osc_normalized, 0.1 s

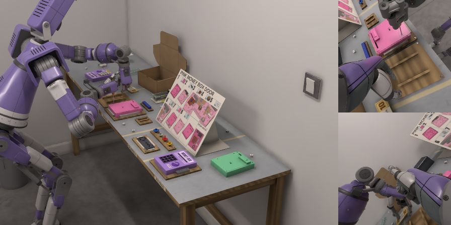R 461 7 162, 49 87 5, 86 -49 11, 0, tips 66 95 80, 23 44 59, 5 42 50, -12 41 47. L 530 81 68, -5 57 -82, -8 82 57, 18, tips 15 -24 124, 15 -70 125, 7 -43 74, -10 -40 66. Base. Camera -324 -2287 1122, 40 81 -44, 90 -44 0

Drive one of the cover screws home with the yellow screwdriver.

[0.031, -0.019, 0.000, 0.004, 0.002, -0.133, 1.00, 0.000, 0.000, 0.000, 0.000, 0.000, 0.000, 0.000, 0.000, 0.000, 0.000, 0.000, 0.000, 0.000, 0.000, 0.000, 0.000, 0.000, 0.000, 0.62, 0.000, 0.000, 0.000, 0.000, 0.000, 0.000, 0.000, 0.000, 0.000, 0.000, 0.000, 0.000, 0.000, 0.000, 0.000]
